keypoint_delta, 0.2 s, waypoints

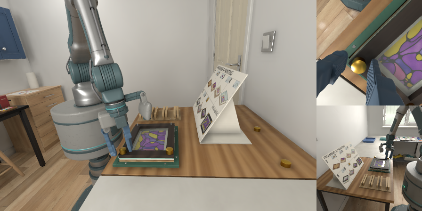R -133 301 455, 8 100 2, 92 -9 38, 38. Base. Camera 352, -3 32 95, 100 8 0

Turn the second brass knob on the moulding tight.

R498500502515500490473501529
